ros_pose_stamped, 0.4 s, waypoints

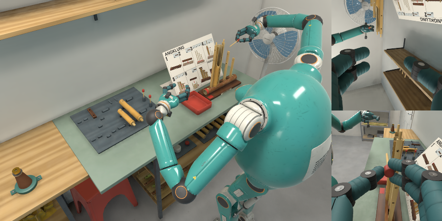R 459 -338 329, 2 98 -20, 99 0 11, 4, tips 0 -11 145, 12 10 147, -12 11 147. L 372 209 295, 37 -93 -1, 93 37 0, 48, tips 0 33 145, 12 -32 147, -12 -32 146. Base. Camera -299 833 961, 59 -47 -66, -64 -77 -2
right_pose: {position: {x: 0.4589, y: -0.3384, z: 0.3293}, orientation: {x: -0.523, y: -0.573, z: -0.475, w: 0.416}}
right_gripper: {position: 0.0040}
right_thumb: {thumb_x: 0.0000, thumb_y: -0.0110, thumb_z: 0.1455}
right_index: {index_x: 0.0115, index_y: 0.0097, index_z: 0.1466}
right_middle: {middle_x: -0.0115, middle_y: 0.0105, middle_z: 0.1467}
left_pose: {position: {x: 0.3723, y: 0.2094, z: 0.2948}, orientation: {x: 0.398, y: 0.589, z: -0.394, w: 0.582}}
left_gripper: {position: 0.0477}
left_thumb: {thumb_x: 0.0000, thumb_y: 0.0330, thumb_z: 0.1454}
left_index: {index_x: 0.0115, index_y: -0.0316, index_z: 0.1467}
left_middle: {middle_x: -0.0115, middle_y: -0.0319, middle_z: 0.1464}
base: {forward: 0.0000, left: 0.0000, turn_left: 0.000}

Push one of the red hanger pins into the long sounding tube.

right_pose: {position: {x: 0.4730, y: -0.3397, z: 0.3306}, orientation: {x: -0.552, y: -0.522, z: -0.478, w: 0.441}}
right_gripper: {position: 0.0001}
right_thumb: {thumb_x: 0.0000, thumb_y: -0.0051, thumb_z: 0.1430}
right_index: {index_x: 0.0115, index_y: 0.0063, index_z: 0.1454}
right_middle: {middle_x: -0.0115, middle_y: 0.0052, middle_z: 0.1449}
left_pose: {position: {x: 0.3725, y: 0.2087, z: 0.2947}, orientation: {x: 0.398, y: 0.589, z: -0.395, w: 0.582}}
left_gripper: {position: 0.0475}
left_index: {index_x: 0.0115, index_y: -0.0323, index_z: 0.1467}
left_middle: {middle_x: -0.0115, middle_y: -0.0325, middle_z: 0.1464}
base: {forward: -0.0001, left: 0.0005, turn_left: 0.000}
